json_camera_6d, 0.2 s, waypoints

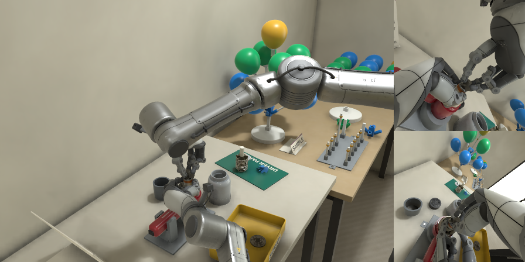R -26 113 997, 4 88 46, 63 -38 67, 13, tips 16 34 134, 25 64 135, 7 61 136, -11 44 71. L -27 145 1010, 29 -26 92, 96 10 -27, 11, tips 15 -31 133, 17 -68 135, 7 -48 68, -11 -47 60. Base. Camera 735, -4 -89 -46
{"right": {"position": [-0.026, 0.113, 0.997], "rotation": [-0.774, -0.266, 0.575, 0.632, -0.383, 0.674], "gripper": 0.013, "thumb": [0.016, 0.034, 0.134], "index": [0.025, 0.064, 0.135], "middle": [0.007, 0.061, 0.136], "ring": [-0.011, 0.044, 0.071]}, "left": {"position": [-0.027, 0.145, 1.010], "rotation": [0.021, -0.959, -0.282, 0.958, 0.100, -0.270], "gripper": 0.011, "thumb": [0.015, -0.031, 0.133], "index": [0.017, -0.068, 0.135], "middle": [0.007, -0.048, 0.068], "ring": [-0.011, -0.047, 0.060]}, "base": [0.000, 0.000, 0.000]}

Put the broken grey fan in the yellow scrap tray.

{"right": {"position": [-0.026, 0.113, 0.997], "rotation": [-0.774, -0.266, 0.575, 0.632, -0.383, 0.674], "gripper": 0.000, "thumb": [0.019, 0.064, 0.123], "index": [0.023, 0.050, 0.130], "middle": [0.006, 0.044, 0.127], "ring": [-0.011, 0.044, 0.068]}, "left": {"position": [-0.027, 0.146, 1.011], "rotation": [0.020, -0.960, -0.280, 0.957, 0.099, -0.271], "gripper": 0.000, "thumb": [0.019, -0.070, 0.115], "index": [0.025, -0.028, 0.114], "middle": [0.007, -0.048, 0.068], "ring": [-0.011, -0.047, 0.060]}, "base": [0.000, 0.000, 0.000]}
